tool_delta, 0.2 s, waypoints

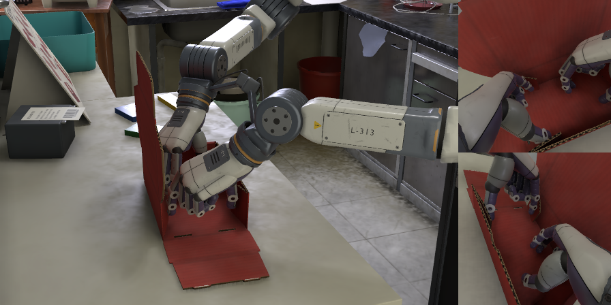R -71 513 1053, 13 99 -10, -59 -1 -81, 48, tips 15 14 124, 23 78 126, 6 75 124, -10 40 66, -22 39 60. L -47 497 949, -9 92 37, 97 0 24, 56, tips 14 2 124, 15 -95 125, 6 -43 74, -10 -40 66, -22 -39 60. Base. Camera 1311, 0 39 92, 100 0 0

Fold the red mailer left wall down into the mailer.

R498496516501501500501t501503501i500500500m500509504r500500499l501500499 L495497498500499500503t503501500i501498500m500500499r500500500l500500500 B500500500
